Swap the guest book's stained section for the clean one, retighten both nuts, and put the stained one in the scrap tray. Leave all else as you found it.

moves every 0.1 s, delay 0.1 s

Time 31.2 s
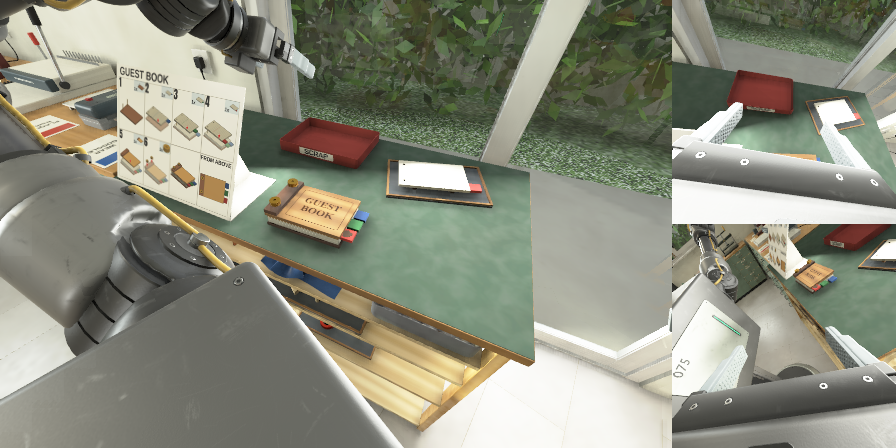C545 R563554267426545550564526572110e640565194 L476539395543556571585500448110e390514329 E550544

hold
R500499500 L500499500
R500496500e500496500 L500496500e500496500
R500491500e500491500 L500491500e500491500
R500487500e500487500 L500487500e500487500
R500483500e500483500 L500483500e500483500
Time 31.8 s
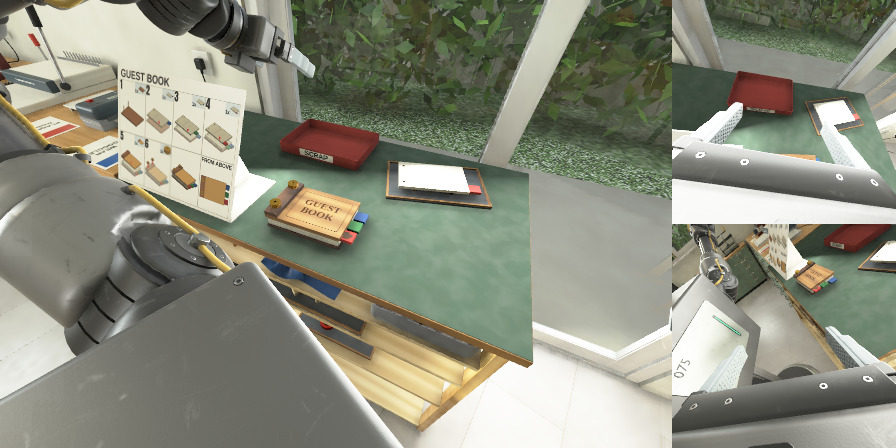C545 R563554267426545550564526572110e640565194 L476539395543556571585500448110e390514328 E550544

R500478500e500479500 L500478500e500479500
R500474500e500475501 L500474500e500475499
R500472499e500473501 L500472499e500474499
R500473499e500474500 L500473499e500474499
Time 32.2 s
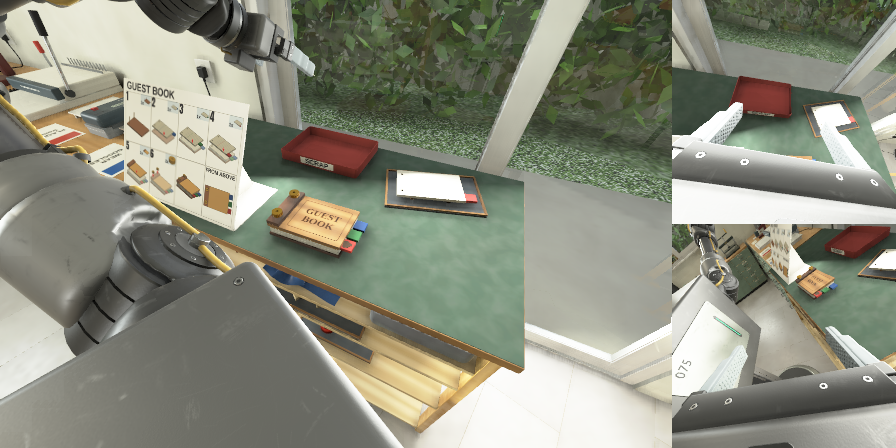C545 R563553268426545550564526572110e640566194 L476538395543556571585500448110e390514328 E550544

R500474500e500475500 L500474500e500475499
R500476500e500476500 L500476500e500476499
R500477500e500477500 L500476500e500477500
R500478500e500478500 L500478500e500478501
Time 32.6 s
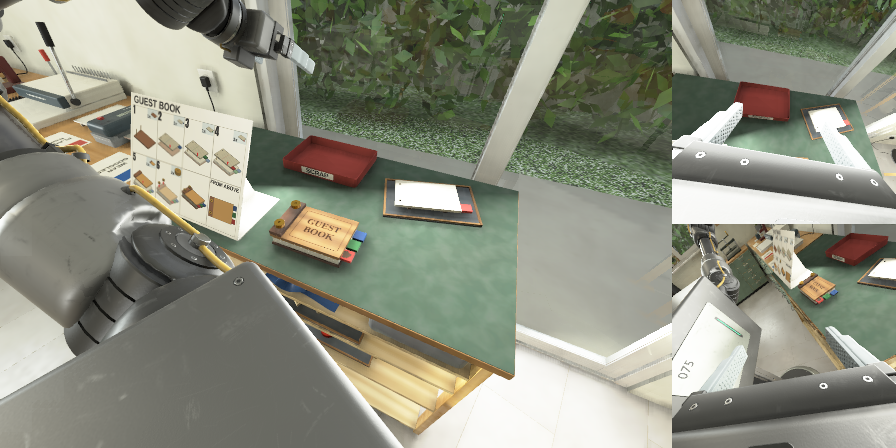C545 R563552267426545550564526572110e640565194 L476537395543556571585500448110e390514328 E550544

R500477500e500477500 L500477500e500478500
R500478500e500478500 L500478500e500478500
R500478500e500478500 L500477500e500478500
R500479499e500479500 L500479499e500478500
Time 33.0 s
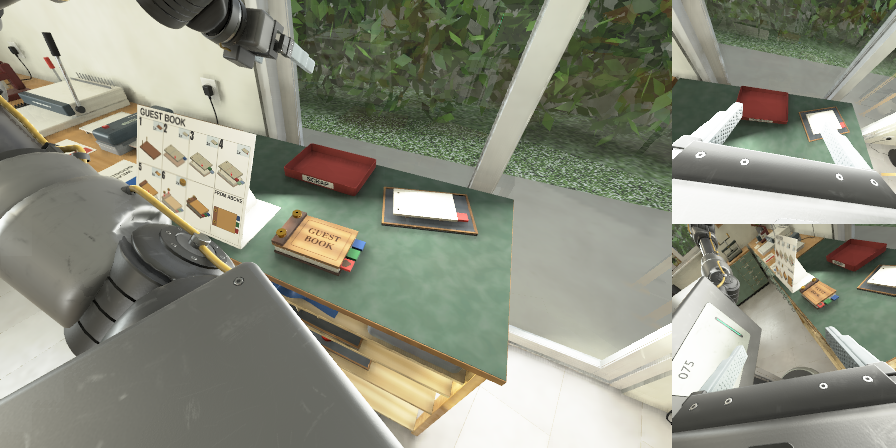C545 R563552268426545550564526572110e640565194 L476537395543556571585500448110e390514328 E550544

R500478499e500478500 L500479499e500479500
R500478500e500478500 L500478500e500478500
R500478500e500478500 L500477500e500478500
R500478500e500478500 L500478500e500478500
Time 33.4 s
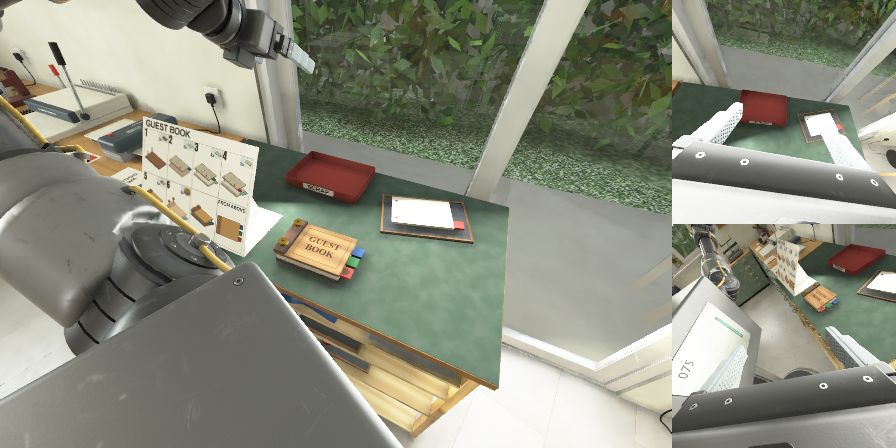C545 R563552267426545550564526572110e640565194 L476537395543556571585500448110e390514328 E550544

R500478500e500478500 L500478500e500478500
R500478500e500478500 L500478500e500478500
R500478500e500478500 L500478500e500478500
R500479500e500479500 L500479499e500479500
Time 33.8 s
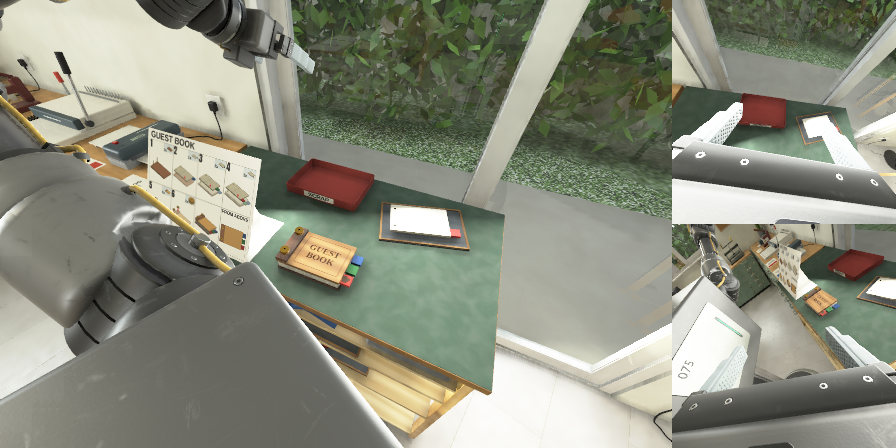C545 R563552268426545550564526572110e640565194 L476537395543556571585500448110e390513328 E550544

R500479500e500479500 L500479500e500479500
R500479499e500479500 L500479500e500479501
R500477499e500477500 L500477500e500477500
R500476500e500476500 L500476499e500476500
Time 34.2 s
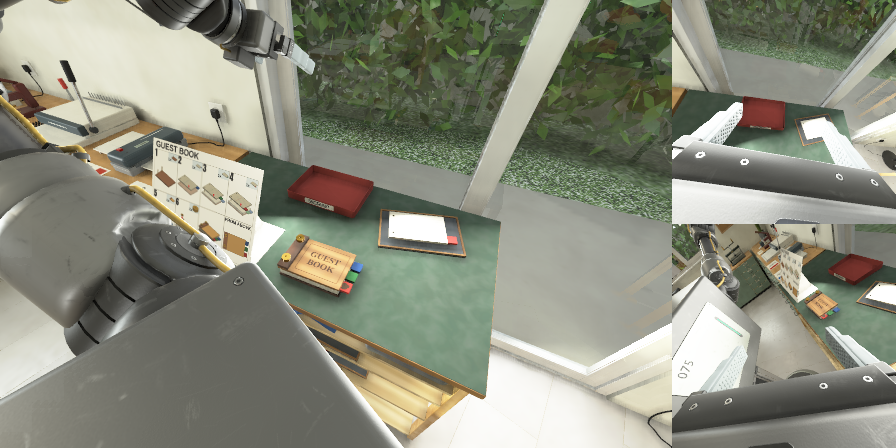C545 R563552267426545550564526572110e640565194 L476537395543556571585500448110e390514328 E550544

R500477500e500476500 L500476499e500477500
R500478500e500478500 L500478500e500478501
R500477500e500477500 L500477500e500477500
R500477500e500477500 L500477500e500477500
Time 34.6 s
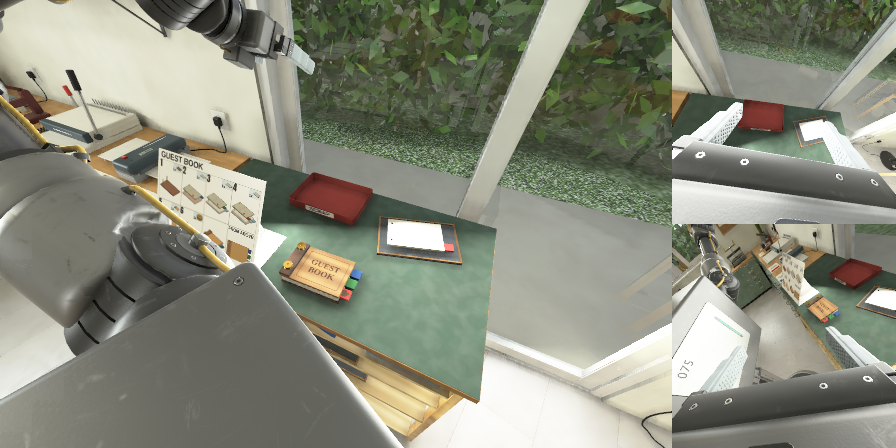C545 R563552267426545550564526572110e640565194 L476537395543556571585500448110e390514328 E550544

R500477500e500477500 L500477500e500477500
R500476499e500477500 L500476500e500477500
R500478499e500478500 L500478500e500478500
R500482500e500481499 L500482500e499481501
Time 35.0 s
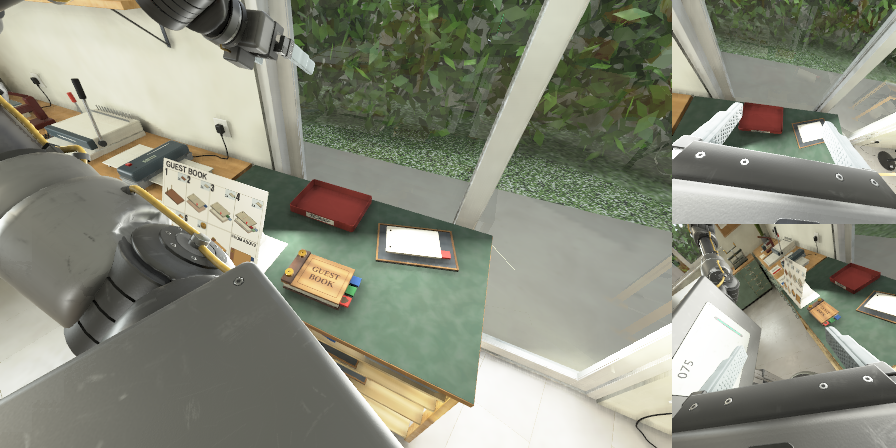C545 R563552267426545550564526572110e640565194 L476537395543556571585500448110e390514328 E550544

R500486500e500484498 L500486500e499484502
R500491500e500489499 L500491500e499489502
R500495500 L500495500
hold
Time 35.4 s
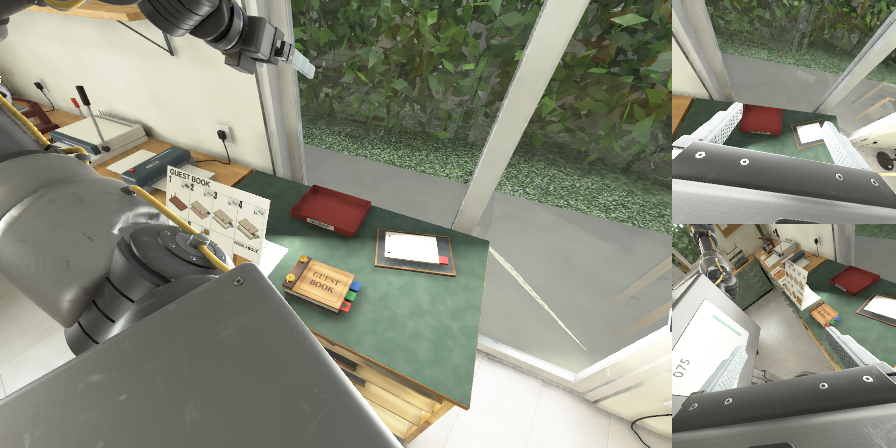C544 R563554267426545550564526572110e640565194 L476539395543556571585500448110e390514329 E550544

hold
hold
hold
B500500501
B501500505
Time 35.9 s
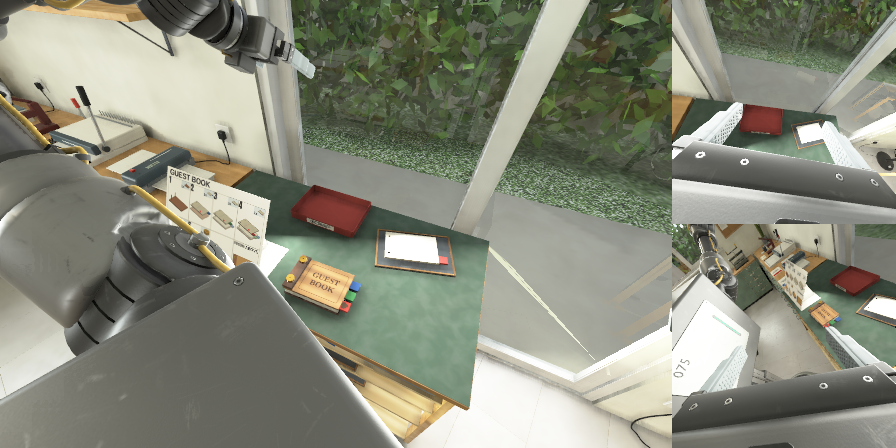C545 R563554267426545550564526572110e640565194 L476539395543556571585500448110e390514329 E550544

B501500512
B502500520
B503500527
R499500501 L498500500 B504500532
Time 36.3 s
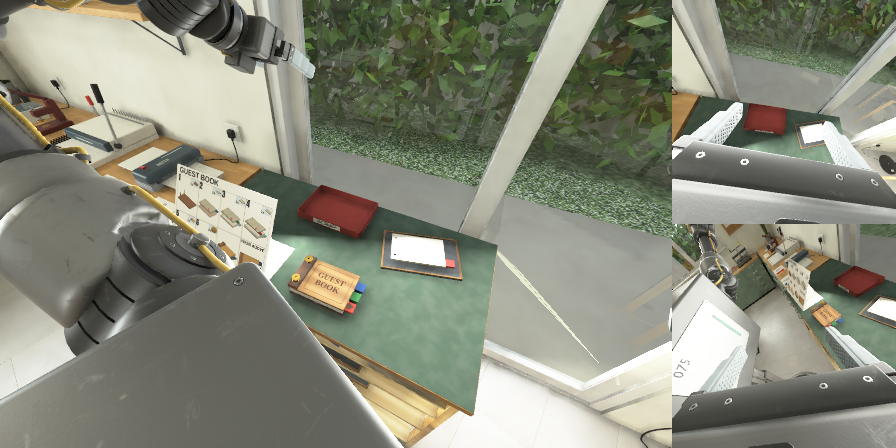C544 R563554267426545550564526572110e639565192 L476539395543556571585501448110e390514330 E550544

B504500539
L499500500 B504500545
L499500500 B505500551
B506500556
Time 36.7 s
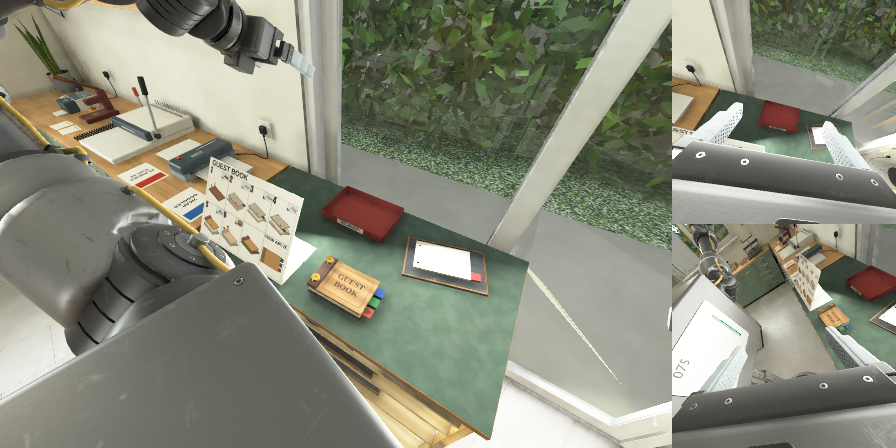C545 R563554268426545550564526572110e639565191 L476539395543556571585500448110e391514330 E550544

B507500562
R499500501 L499500500 B507500567
B507501571
B508501574
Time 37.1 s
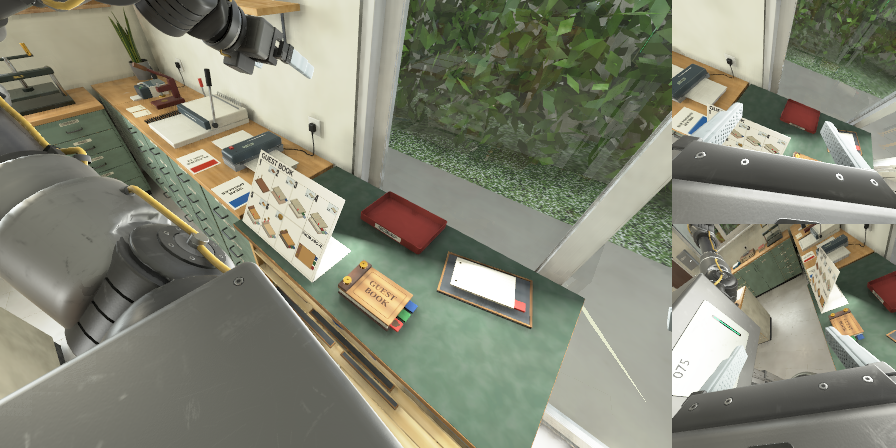C545 R563554268426545550564526572110e639565190 L475539395543556571585500448110e392514331 E550544

B508501577
B509501581
B509501584
B509501586
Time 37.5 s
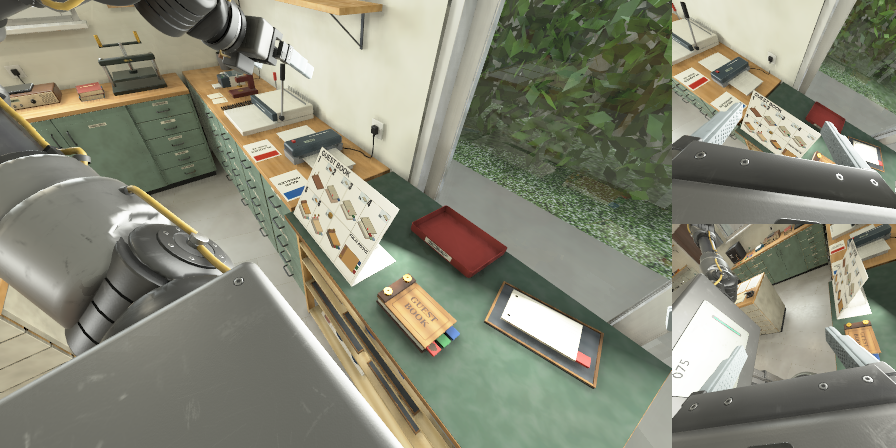C544 R563554268426545550564526572110e639565189 L475539395543556571585500448110e392514331 E550544

L499500500 B509501588
B509501588
R499499500 B509501588
B509501588
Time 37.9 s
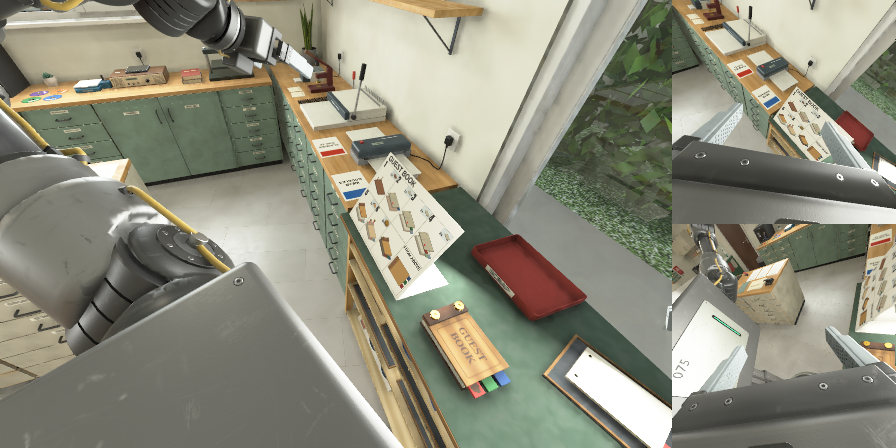C545 R563554268426545550564526572110e639565189 L475539395543556571585500448110e392514331 E550544

B510501588
B509501587
B509501584
B508501581
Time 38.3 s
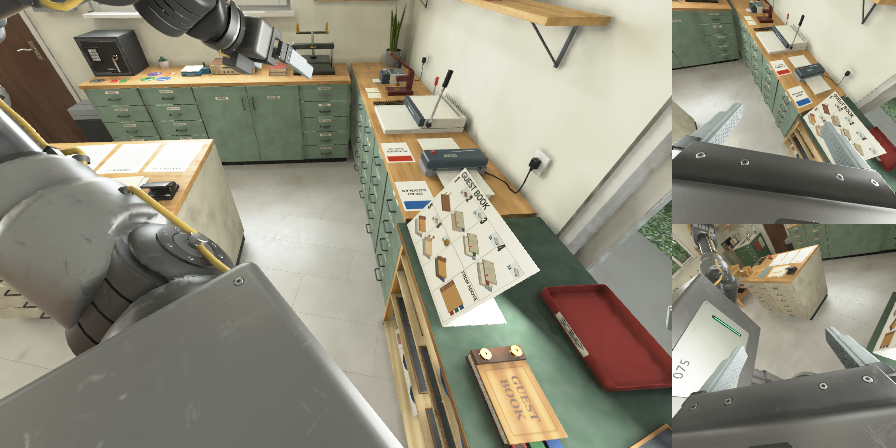C545 R563554268426545550564526572110e638565189 L475539395543556571585500448110e392514331 E550544

B508501578
L500499499 B508501575
B508501572
B507501568
